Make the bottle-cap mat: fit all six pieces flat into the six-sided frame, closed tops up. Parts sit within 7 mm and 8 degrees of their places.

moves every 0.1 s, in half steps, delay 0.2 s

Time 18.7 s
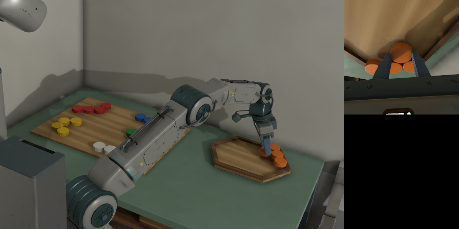C527 R600716608529596503493499600040e522645544

R500510500
R500510500
R500508500
hold
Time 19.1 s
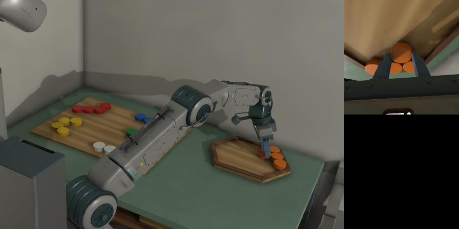C527 R600718608529596503493499600040e523646544

hold
hold
R500500500500500500510
R500500500500500500505
hold
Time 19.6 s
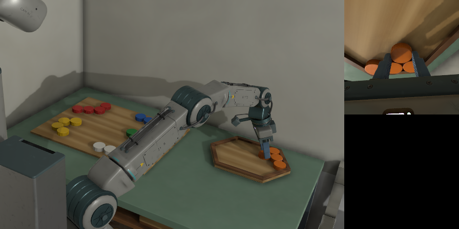C527 R600719608529596503493499600040e523646544

hold
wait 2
R500490500
R497480501500500500505
R486474501500502500500
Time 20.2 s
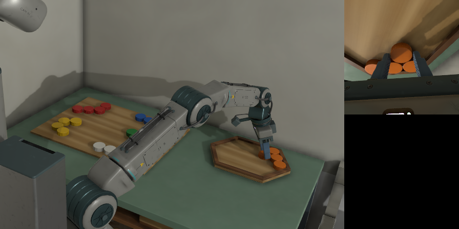C527 R600719608529596503493499600045e523646544

R467474503499504502500
R440474507499508502500
R418474509500512504500
R399480512500514504500
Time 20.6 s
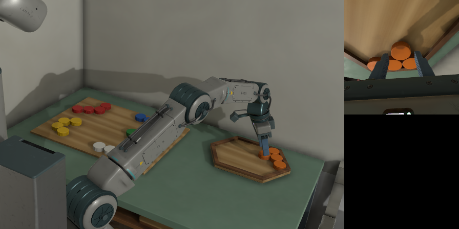C527 R597715609529596502495499600050e521643544

R391488510499516506500
R385496512499518506500e435454507
R385498512499518506500
R385500512499516506500
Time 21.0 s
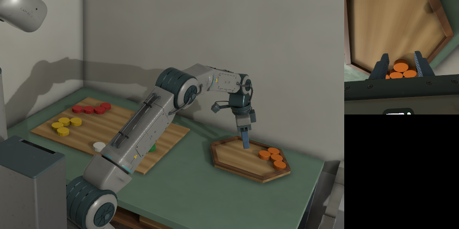C527 R578711611527596500504499600050e510632544

R385498512499516506500
R385500512502518505500
R384500513502518505500
R385498512499516506500
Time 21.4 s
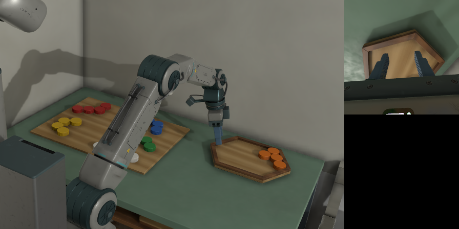C527 R555710613523597497516500599050e498624544

R387498513499516506500
R387498513502518505500
R385500512502518505500
R385500512502516505500
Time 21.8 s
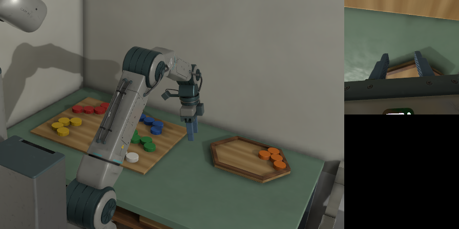C527 R531710615519598495528500596050e487619544

R385500512501516507500
R386498514502516505500
R387498513502518505500
R385500512502518505500
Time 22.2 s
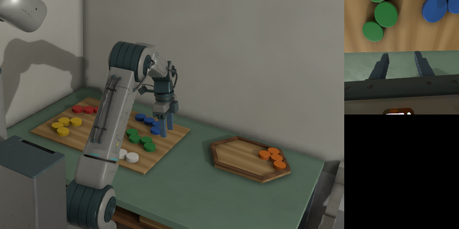C527 R508710618515599495539499592050e478616544

R385500512502518505500
R384500513502516505500e452500506
R386500514502516505500
R387498513502516505500
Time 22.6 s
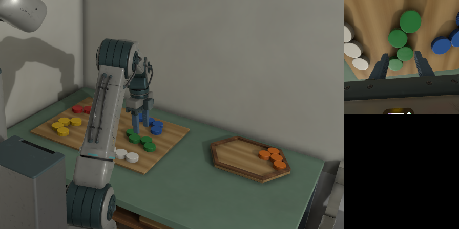C527 R485710620511599495551499586050e470615544

R387498513504516505500
R386500514504518505500
R386500514503518504500
R387504513503516504500
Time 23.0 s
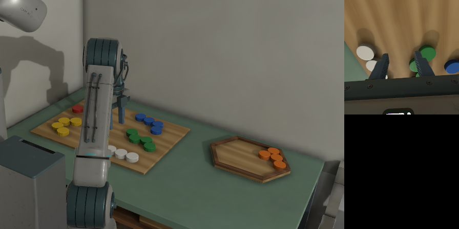C527 R461710623507600495560499580050e460616546

R387506513504516505500
R387510513504516505500
R391514514503516504500
R401516511503514504500
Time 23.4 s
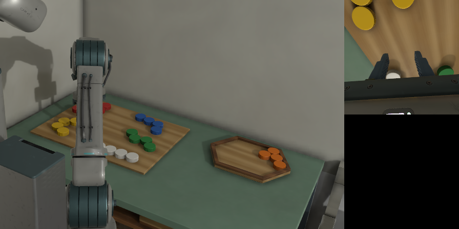C527 R438711626504600497569499572050e451618548

R418516509503512504500
R444516507503510504500
R466514505
R486510501
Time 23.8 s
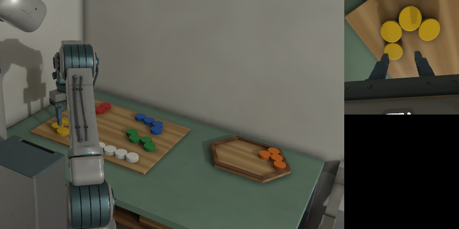C527 R418714628502600499576499565050e442623551

hold
hold
hold
hold
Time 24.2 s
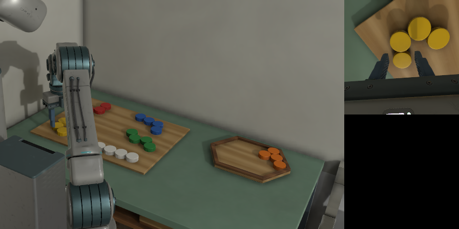C527 R413716629501600500578500563050e440625552

R499504502
R498508504500502500500
R498512504
R499512502
R500512500
R500512500
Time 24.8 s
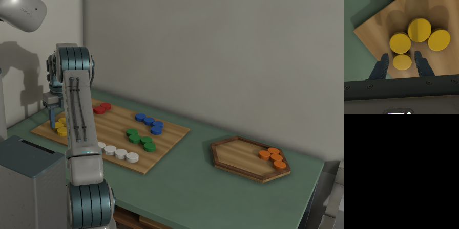C527 R413717629501600500578500562050e440625553

R500510500
R500510500
R500508500
hold
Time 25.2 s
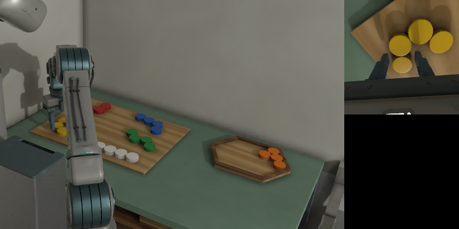C527 R413719629501600500578500562050e440626553

hold
R500498500500500500479
hold
hold
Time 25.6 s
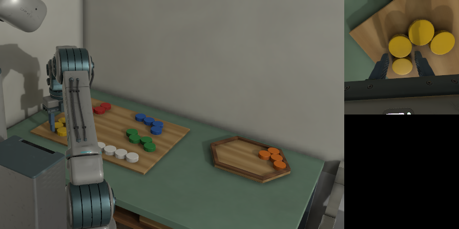C527 R413721629501600500578500562050e440627554

hold
hold
R500500500500500500494
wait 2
R501482498
R503466499
R516460499502502501500
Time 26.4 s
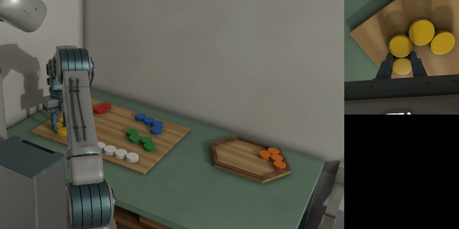C527 R413720629501600499578500562033e440627554

R533470497500504500500
R562474494500506500500
R584476490500508500500
R604482487500510500500
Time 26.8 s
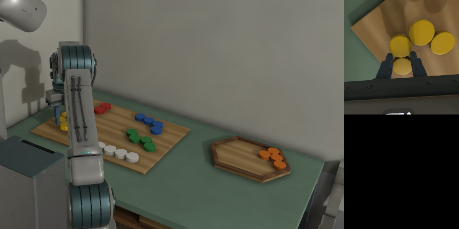C527 R417713629501600500580500561033e442624551

R613490487500512500500e540474480
R617494489500512500500
R617496487498512499500
R617498487498512499500
